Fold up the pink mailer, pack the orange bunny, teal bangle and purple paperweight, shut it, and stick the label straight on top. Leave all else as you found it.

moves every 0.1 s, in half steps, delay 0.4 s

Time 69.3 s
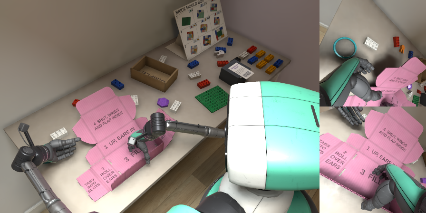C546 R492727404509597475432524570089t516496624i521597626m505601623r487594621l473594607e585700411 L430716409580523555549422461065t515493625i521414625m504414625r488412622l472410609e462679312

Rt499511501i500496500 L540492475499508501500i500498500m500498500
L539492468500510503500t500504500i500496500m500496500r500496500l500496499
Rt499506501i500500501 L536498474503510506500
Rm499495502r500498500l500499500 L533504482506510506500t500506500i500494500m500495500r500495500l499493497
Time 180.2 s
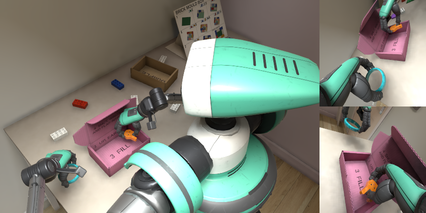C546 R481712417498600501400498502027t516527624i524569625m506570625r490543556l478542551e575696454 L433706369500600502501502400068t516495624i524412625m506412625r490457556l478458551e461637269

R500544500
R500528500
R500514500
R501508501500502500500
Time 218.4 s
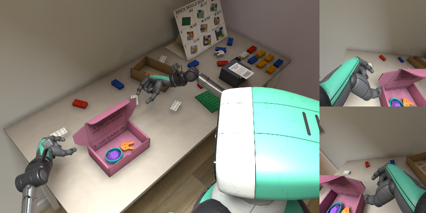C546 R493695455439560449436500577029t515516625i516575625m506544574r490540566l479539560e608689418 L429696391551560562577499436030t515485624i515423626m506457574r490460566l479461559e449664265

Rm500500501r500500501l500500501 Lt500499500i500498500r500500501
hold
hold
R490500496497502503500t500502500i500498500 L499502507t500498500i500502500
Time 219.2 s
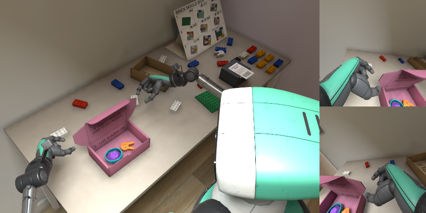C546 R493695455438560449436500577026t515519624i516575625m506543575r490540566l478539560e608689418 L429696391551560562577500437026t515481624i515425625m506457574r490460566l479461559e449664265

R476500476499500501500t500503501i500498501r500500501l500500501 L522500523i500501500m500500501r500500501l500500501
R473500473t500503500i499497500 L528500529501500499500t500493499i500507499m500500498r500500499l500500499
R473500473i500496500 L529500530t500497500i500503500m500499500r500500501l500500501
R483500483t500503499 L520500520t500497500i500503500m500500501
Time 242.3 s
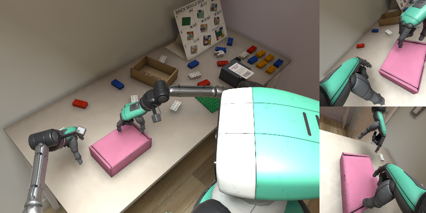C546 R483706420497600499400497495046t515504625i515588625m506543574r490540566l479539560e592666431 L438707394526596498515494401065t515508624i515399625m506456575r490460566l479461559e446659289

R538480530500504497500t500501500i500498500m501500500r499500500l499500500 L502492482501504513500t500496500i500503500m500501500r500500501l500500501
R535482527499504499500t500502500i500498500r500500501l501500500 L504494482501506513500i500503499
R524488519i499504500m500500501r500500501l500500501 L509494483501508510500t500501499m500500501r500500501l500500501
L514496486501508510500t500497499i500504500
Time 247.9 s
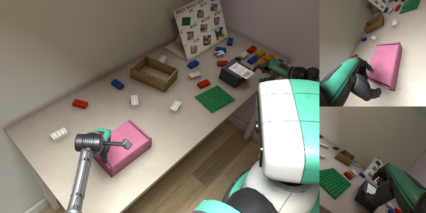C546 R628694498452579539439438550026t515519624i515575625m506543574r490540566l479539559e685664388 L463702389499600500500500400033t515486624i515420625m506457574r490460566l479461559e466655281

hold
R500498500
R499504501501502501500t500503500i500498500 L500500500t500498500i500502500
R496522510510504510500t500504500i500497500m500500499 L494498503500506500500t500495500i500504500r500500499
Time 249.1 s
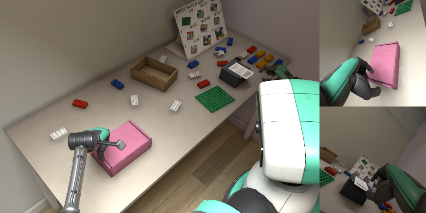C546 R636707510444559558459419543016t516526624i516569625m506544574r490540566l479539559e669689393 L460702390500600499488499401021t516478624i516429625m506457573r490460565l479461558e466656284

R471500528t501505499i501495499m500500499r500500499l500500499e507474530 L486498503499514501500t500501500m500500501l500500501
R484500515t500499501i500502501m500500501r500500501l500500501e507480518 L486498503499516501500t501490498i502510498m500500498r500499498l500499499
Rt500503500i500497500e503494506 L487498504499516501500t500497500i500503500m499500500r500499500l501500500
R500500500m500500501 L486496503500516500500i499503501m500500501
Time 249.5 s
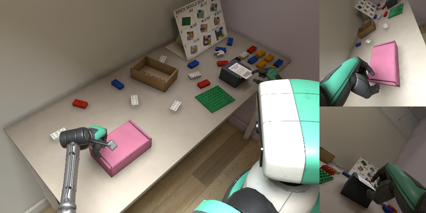C546 R631713516442554561463416539012t515528624i515566625m506544574r490540566l479539559e662693399 L458702391500600498478498403013t516473623i516434624m506456573r490460565l479461558e466656286

Rt500504500i500496500 L489498503499514499500t499501501i499500501r500500501l500500501
Rt500503500i500496500 L493498501499508499500t500499501
Rt500503500i500496500 Lt499500500i501503499
Rt499503500i500496500 Lt500494499i501508498m500500498r500500499l500500499
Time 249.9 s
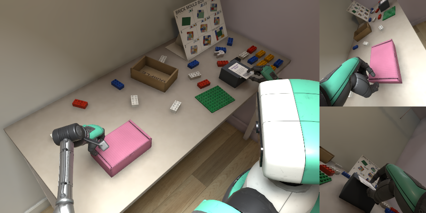C546 R627713520442554561462416539007t515531624i516564625m506543574r490540566l479539560e663689403 L455702391499600497467497406006t516469623i516439624m506457573r490460565l479461559e466656290

Rt500503500i501496500 Lt500499500i500501500m499500500r500501500l501500500
Rt500503500i501496500 Lt501493499i501505499m500500498r500500499l501500499
Rt500503500i500496500 Lt500501501i499495501m500500501r500500501l501500500
Rt500503500i500496500
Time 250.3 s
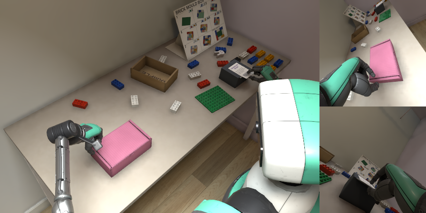C546 R627714520442555561462416539000t515536624i516558625m506543574r490540566l479539560e663689403 L453702392499600497461497408007t515470624i516439625m507457575r490460566l478461560e466657293

R500496500t500501500i500498500
R501484499t501511496i502488495m500500498r500500498l500500498
R506470494t502521490i504479489m500500497r500500497e507502490
R510458490t503527487i505474485l501500497e510502482
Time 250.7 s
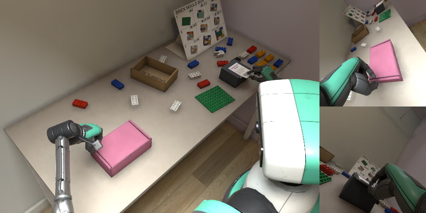C546 R627713520442554561462416539000t515538624i517554626m506543574r490540566l479539560e663689403 L453702392499600497461497408000t515465624i516443624m506456573r490460565l479461559e466657293

R511450486t503524489i505476487m500500497r500500497l501501497e514500480
R513440485i504475487m500500497r500500497
R516434485m500500497l501500498
R519424482i505475487m500500497r500500497l500500498
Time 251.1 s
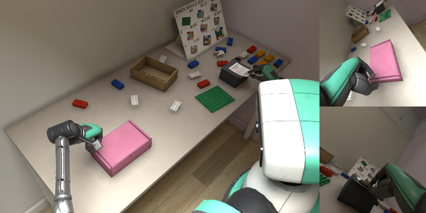C546 R627710520442555561462416539000t515541623i517551625m506544573r490540565l479539558e664689402 L453702392499600497461497408005t515468624i515439625m506456575r490460566l479461559e466657293

R517424480m500500497l500500498
R510450487
R503482494m500500497r500501497l500501498
hold
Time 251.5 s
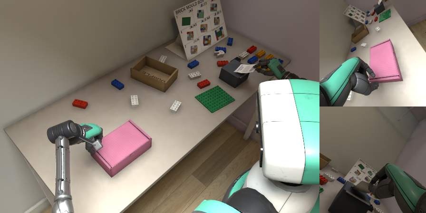C546 R630698517443554561462416539000t515543623i517551625m506544569r490540561l479540555e669687397 L453702391499600497461497408005t515468624i515439625m506456575r490460566l479461559e466657293

hold
Rt504522489m500501498r499501499l500501499
hold
R503500500
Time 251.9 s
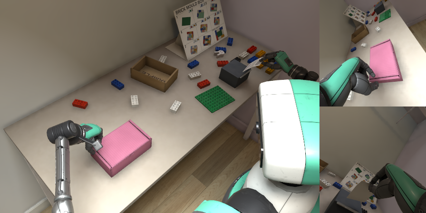C546 R633688514442554561462416539000t515542623i517551625m506544565r490541558l479540553e673683394 L453702391499600497461497408005t515468624i515439625m506456575r490460566l479461559e466657293

R503500500r500501499
hold
hold
R494490497503498494500
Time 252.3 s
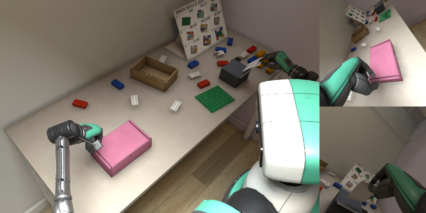C546 R633688514442554561462416539000t515542623i517551625m506545563r490541557l478541552e673683394 L453702391499600497461497408005t515468624i515439625m506456575r490460566l479461559e466657293

R489482494506496486500
R479472493510494479500
R470466490512492475500
R459462487512488472500
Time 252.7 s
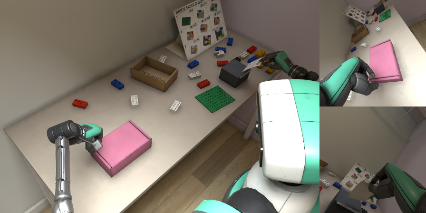C546 R633688514442554561462416539000t515542623i517551625m506545563r490542556l478541551e673683394 L453702392499600497461497408005t515468624i515439625m506456575r490460566l479461559e466657293

R448462487513484470500
R438464485513480470500
R427466482512478472500
R417470478509476475500t505523490r500501499l500500499
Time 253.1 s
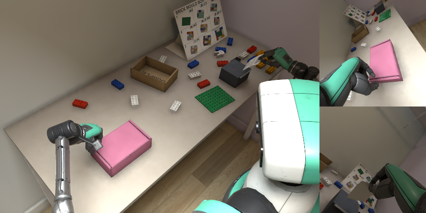C546 R629683513448558563450420532000t515542623i517551625m506545563r490542556l478541551e676679395 L453702391499600497461497408005t515468624i515439625m506456575r490460566l479461559e466657293

R408474475509474477500
R404480471507472479500
R401486468507472482500
R400492466504472484500
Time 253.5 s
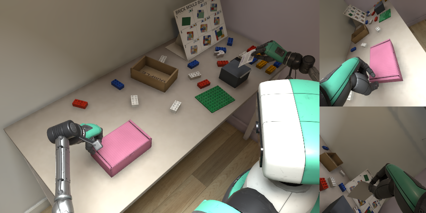C546 R616675509452563561430431517000t515542623i517551625m506545563r490542556l478541551e678671398 L453702391499600497461497408005t515468624i515439625m506456575r490460566l479461559e466657293

R401496465502474487500
R403500461500474489500
R404502459500474492500
R406506458499474493500
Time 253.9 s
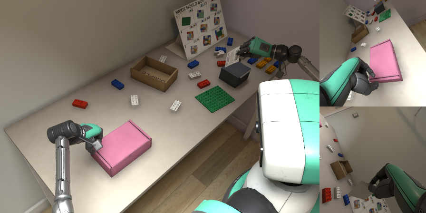C546 R596671503451567556418442498000t515542623i517551625m506545563r490543555l478541550e677663406 L453702391499600497461497408005t515468624i515439625m506456575r490460566l479461559e466657293

R407508457497474494500
R407510454494474494500
R409512452494474494500
R410516448494474497500e450460543 Le501500499
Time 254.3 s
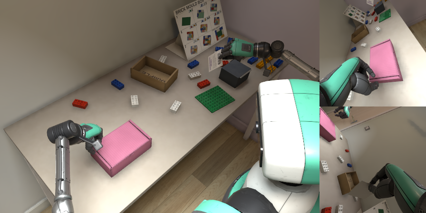C546 R575671495447571546416450482000t515542623i517551625m506545563r490543555l478541550e672655415 L453702391499600497461497408005t515468624i515439625m506456575r490460566l479461559e466657293

R411516447492476500500e446474539
R409520441489474500500e439490540 Le500500500
R410516442490474501500e436500538
R417520441487476501500e437512533
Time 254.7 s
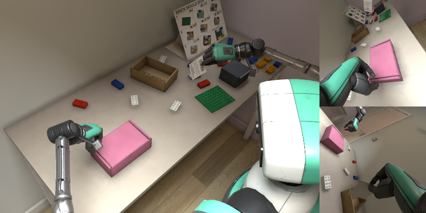C546 R555674485443575534418453467000t515542623i517551625m506545563r490543555l478541550e664644425 L453702392499600497461496408005t515468624i515439625m506456575r490460566l479461559e466657293

R419520440486478503500e439520529
R420520438486478503500e436530526
R421518437484478504500e430540523
R423520436483478505500e431548518
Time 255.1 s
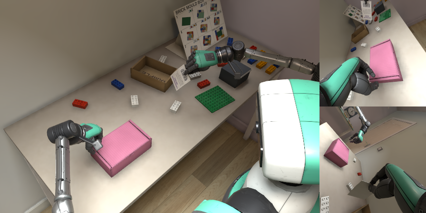C546 R536677473439577518425451456000t515542623i517551625m506545563r490543555l478541550e652641433 L453702392499600497461497408005t515468624i515439625m506456575r490460566l479461559e466657293

R424520434480478505500e428554512
R424520431479478507500t506523489e426562505
R426518430477480508500e424568496
R430520429476480507500e422572486
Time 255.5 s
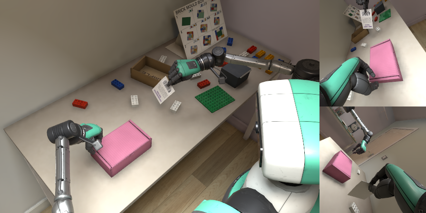C546 R516682457436577496435444449000t515542623i517551625m506545563r490543555l478541550e634650440 L453702391499600497461497408005t515468624i515439625m506456575r490460566l479461559e466657293

R433518429474482508500e421574479
R437518433473484510500e424572471
R444514437472486508500e430564465
R454510447476488507500e441552465
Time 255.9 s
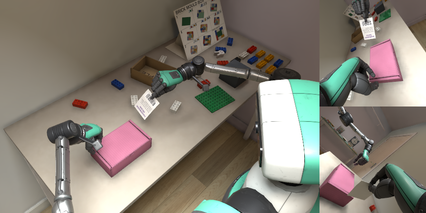C546 R500686442435571474446433449000t515542623i517551625m506545563r490543555l478541550e617664439 L453702392499600497461497408005t515468624i515439625m506456575r490460566l479461559e466656293

R465508456480490505500e452542468
R475506469486494506500e463530474
R482502479490498504500e475520480
R492502489494498503500
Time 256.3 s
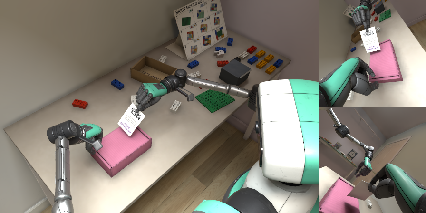C546 R488689428436562455455422457000t515542623i517551625m506545563r490543555l478541550e606674434 L453702392499600497461497408005t515468624i515439625m506456575r490460566l479461559e466657293

hold
hold
hold
hold
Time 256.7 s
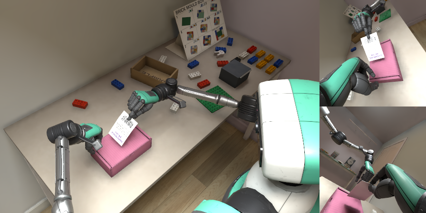C546 R482690421436554445460416464000t515542623i517551625m506545563r490543555l478541550e597681428 L453702392499600497461497408005t515468624i515439625m506456575r490460566l479461559e466657293

hold
R500498500
hold
hold
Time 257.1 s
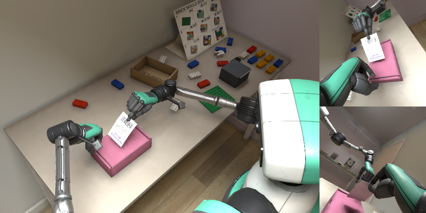C546 R482691420436553444461415465000t515542623i517551625m506545563r490543555l478541550e597682428 L453702392499600497461497408005t515468624i515439625m506456575r490460566l479461559e466657293

R500500500
hold
R500504500497502497500
R499526504490506490500e500516492
R499550507483508483500e497530480
R499560507485506484500e490534473
R499556501492504491500e486530472
R500552500497502497500e485524473
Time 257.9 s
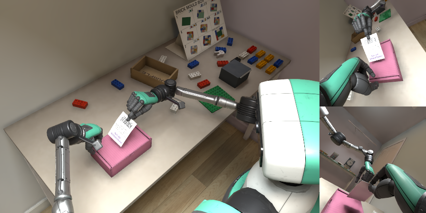C546 R482691420436553444460415465000t515542623i517551625m506545563r490543555l478541550e597682428 L453702391499600497461497408005t515468624i515439625m506456575r490460566l479461559e466657293

R499548499
R499542499
R497532497
R499518499
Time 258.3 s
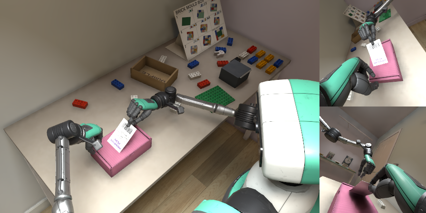C546 R482702421439553441451417476000t515542623i517551625m506545563r490543555l478541550e595688423 L453702392499600497461497408005t515468624i515439625m506456575r490460566l479461559e466657293

hold
hold
hold
L528512526500508500500
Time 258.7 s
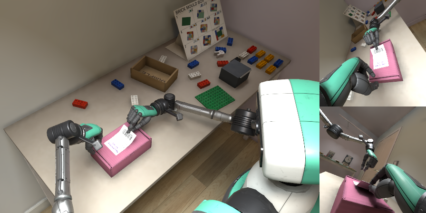C546 R481712421439553441450417476000t515542623i517551625m506545563r490543555l478541550e591691419 L453702392499600497461497408005t515468624i515439625m506456575r490460566l479461559e466657293

L553528551501518501500
L563544561501524501500e509518558
L557550556503522500500e512518555
L535548536501514499500
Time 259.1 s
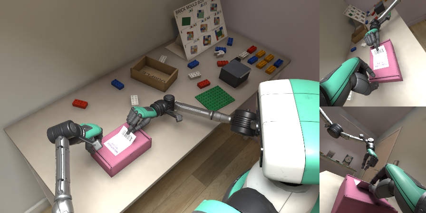C546 R481712421439553441450417476000t515542623i517551625m506545563r490543555l478541550e591691419 L453702391499600497461497408005t515468624i515439625m506456575r490460566l479461559e466657293

Rt505517493i504481491 L514544514501506499500
R501498499t501506498i501493498 L501538501
R500494500t500499500i500501500 L501530499
Rt500499500i500501500 L500524497
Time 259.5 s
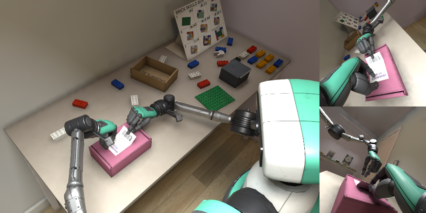C546 R481712421439553441450417476000t515542623i517551625m506545563r490543555l478541550e591691419 L465710403499600498448497415005t515468625i515439625m506456575r490460566l479461559e468660304

R500494503t501499500i500502500
R500494503t501499500i499503500 L499524496i500498501
R500494503t502496499i499507500m500500502r500499501l500499501 Li500497502
Rt502491499i499510500m500498504r500497503l500499503
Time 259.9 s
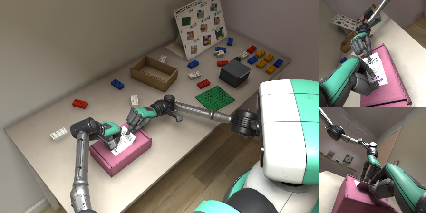C546 R481712420439553441450417476000t514540624i517552625m506545563r490543555l478541550e591690419 L467716405499600499445499416005t515468624i516440625m506456575r490460566l479461559e469663306

Rt502490499i499509500m500499507r500499505l501498506 Li499496502
Rt503492500m500500504r500499504l501500504 Li499495502
R500498503t504495500i500503500m500500502r500499507l501500502 Li499494501
R501498504m500500502r500499505l500500502 Lt500498499i499493501
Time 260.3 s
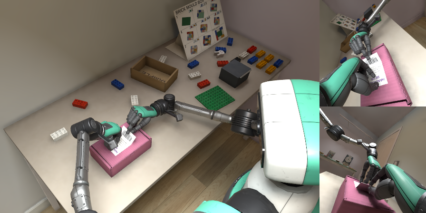C546 R481711420439553441450417476000t513536624i516555625m506545563r490543555l478541551e592690419 L467716405499600499445499416005t515469625i516441625m506456575r490460566l479461559e469663306

R507498510i500501500r500500504 Li499492501
R517494520t504501500m500500502r500500502
R535486536t505502500m500500502l500500502 Lt500498500i499492502
R549478550t503502500m500500503l501499502 Li499496501
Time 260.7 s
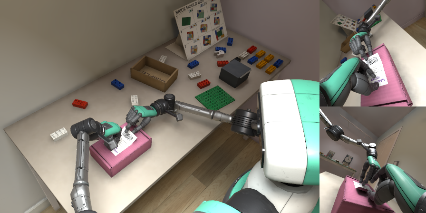C546 R481711421439553441450417476013t513525624i516564625m507544569r490541561l478540555e592690419 L467716405499600500445500416005t515469625i516442625m506456575r490460566l479461559e469663306

R556474557503502497500t501508498i500496499m500500502r500500499 Lt500496499i500508498m500500499r500500499
R557470559506504494500t501511498i501494499m500500499l501500499e562484535 L490524493t501491497i502521495m500500497r500500497l500500498
R553474543513508487500t499506499i500496499m500500499l500500499 L490502493t501488496i503525494l500500497
R548474532517512483500t499498501i499504501m500500501r500500501l500500501 L496480496494500503500t501488496i504523494m500500497r500500497
